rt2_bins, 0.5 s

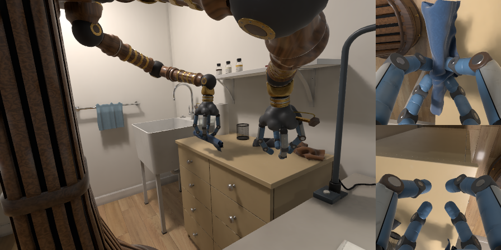R 614 -363 254, 24 14 -96, -71 70 -7, 40, tips 0 -30 179, 30 0 179, 0 30 178, -30 0 178. L 570 43 249, -12 0 -99, 69 71 -9, 26, tips 0 23 178, 22 0 177, 1 -23 178, -25 1 178. Base. Camera 0 -781 494, 48 86 -18, 86 -50 -7

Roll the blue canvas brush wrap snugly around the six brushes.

0 128 128 128 128 128 128 203 128 128 128 128 128 128 128 128 128 128 128 128 109 164 129 127 132 127 224 128 128 128 128 128 128 128 128 128 128 128 128 128 128 128
